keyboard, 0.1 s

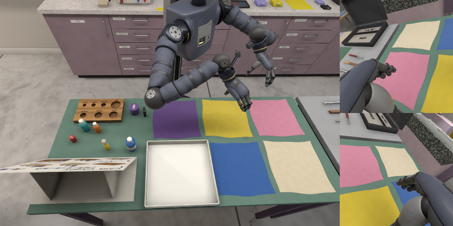R 336 643 563, 15 98 12, 72 -3 -69, 96, tips 15 -12 123, 21 106 124, 4 106 125, -13 107 122, -28 104 102. L 476 644 709, -11 98 -16, -73 3 69, 96, tips 15 12 123, 21 -106 124, 4 -106 125, -13 -107 122, -28 -104 102. Base. Camera 826, 2 80 59, 100 -3 0

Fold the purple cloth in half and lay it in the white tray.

B 5 0 -3.7
